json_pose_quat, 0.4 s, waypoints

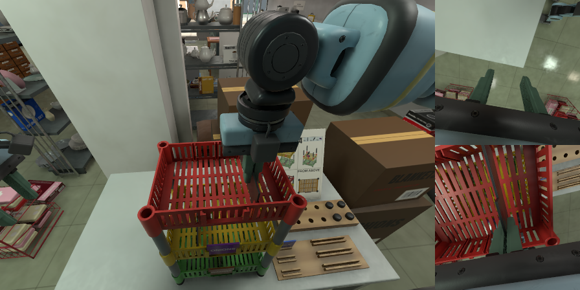R 359 -99 408, -1 -1 -100, -4 -100 1, 2. L 383 347 354, -1 0 -100, -100 4 1, 45. Base. Head -7 40. Camera 156 -11 659, 76 -10 -64, -13 -99 0
{"right": {"position": [0.359, -0.099, 0.408], "rotation": [0.003, 1.000, -0.021, -0.003], "gripper": 0.002}, "left": {"position": [0.383, 0.347, 0.354], "rotation": [0.004, 0.694, -0.720, -0.006], "gripper": 0.045}, "base": [0.000, 0.000, 0.000], "head": [-0.127, 0.697]}

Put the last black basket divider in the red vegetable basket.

{"right": {"position": [0.359, -0.099, 0.398], "rotation": [0.003, 1.000, -0.022, 0.003], "gripper": 0.000}, "left": {"position": [0.384, 0.346, 0.354], "rotation": [0.000, 0.693, -0.721, -0.006]}}
